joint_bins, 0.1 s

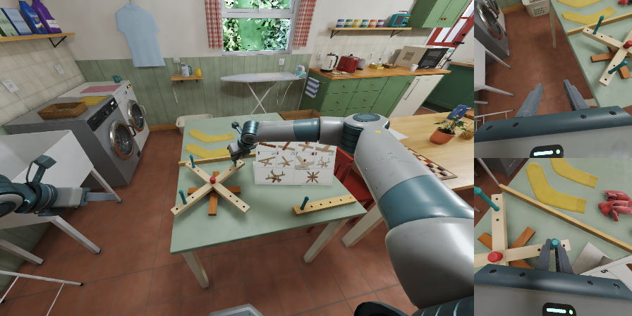R joints 89 31 -102 92 -116 56 51, 766 -114 138, 47 17 -87, 34 -94 0, 12. L joints 22 69 -14 135 -121 82 39, 543 392 220, 58 -9 -81, -14 -99 1, 56. Torso joints 722. Base. Head -10 40. Camera 139 -13 676, 75 -13 -65, -17 -98 0

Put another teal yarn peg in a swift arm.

127 128 128 127 127 127 128 1 128 128 128 128 128 128 128 112 128 128 128 128 128 128
